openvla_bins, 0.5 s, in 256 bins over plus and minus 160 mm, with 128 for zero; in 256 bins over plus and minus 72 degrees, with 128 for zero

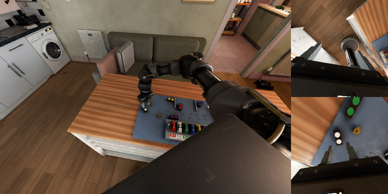R 1 59 804, 0 65 76, 80 -46 39, 40. L -577 50 181, 0 65 76, 88 -37 31, 110. Base. Head -29 50. Camera 739, 0 -65 -76

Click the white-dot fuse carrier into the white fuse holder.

122 131 138 128 129 129 93 128 128 128 128 128 128 255 128 128 128 128 128
